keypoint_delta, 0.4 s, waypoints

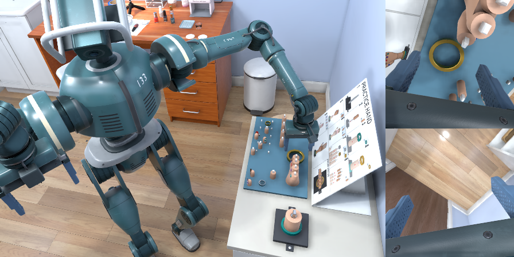R -366 546 390, 0 100 0, 81 0 59, 110. L 304 944 812, 0 100 0, -100 0 8, 79. Base. Camera 1036, -7 70 71, 99 10 0

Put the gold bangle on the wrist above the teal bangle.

R500500500 L504563517500501497500501503 B500500500
